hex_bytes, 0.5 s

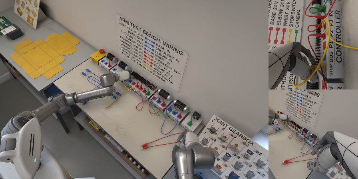R 205 935 399, -32 94 13, 37 0 93, 12, tips 15 31 134, 17 71 135, 7 47 80, -11 43 71. L -53 1176 1035, 9 66 75, -98 21 -7, 0, tips 18 -40 122, 23 -62 125, 7 -49 67, -11 -47 60. Base. Camera 2058, 0 79 61, 100 0 0

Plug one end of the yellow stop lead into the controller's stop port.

8027FC7FF800800800E28800800800800800800800800800800800800823813820800800800FEA80C77F7B581F872795800800800800800800800800800
